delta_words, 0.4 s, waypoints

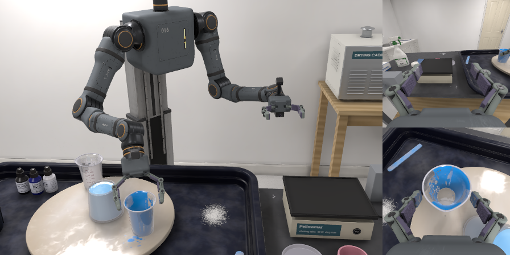R -163 638 843, 16 68 -71, -98 0 -21, 106. L 308 517 1167, -4 -1 -100, -100 3 4, 106. Camera 748, -1 43 90, 100 3 0

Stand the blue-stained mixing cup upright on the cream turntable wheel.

R left 12 up 51 away 53 tipaway 0 L right 0 open 1
